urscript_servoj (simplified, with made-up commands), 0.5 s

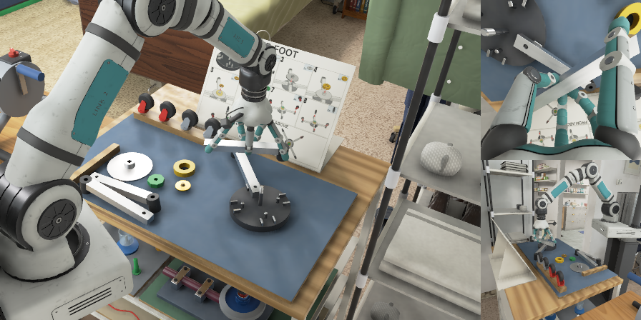R joints -16 38 91 1 51 -35, 624 163 117, -1 1 -100, 65 76 1, 20, tips 0 -18 145, 99 -32 141, 8 16 144, -8 16 144, -93 -30 144. Torso joints 696. Base. Camera -55 -645 908, 49 61 -62, 80 -60 5
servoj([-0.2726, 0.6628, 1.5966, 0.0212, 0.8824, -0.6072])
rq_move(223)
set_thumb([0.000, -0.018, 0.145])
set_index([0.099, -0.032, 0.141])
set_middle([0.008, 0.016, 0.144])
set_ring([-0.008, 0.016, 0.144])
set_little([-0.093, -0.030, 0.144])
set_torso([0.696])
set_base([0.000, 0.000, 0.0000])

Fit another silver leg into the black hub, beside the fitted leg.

servoj([-0.0378, 0.7861, 1.3794, 0.0273, 1.0130, -1.0937])
rq_move(247)
set_thumb([0.000, 0.015, 0.118])
set_index([0.100, -0.032, 0.140])
set_middle([0.000, -0.013, 0.124])
set_ring([-0.001, -0.012, 0.125])
set_little([-0.091, -0.030, 0.144])
set_base([0.000, 0.000, -0.0001])
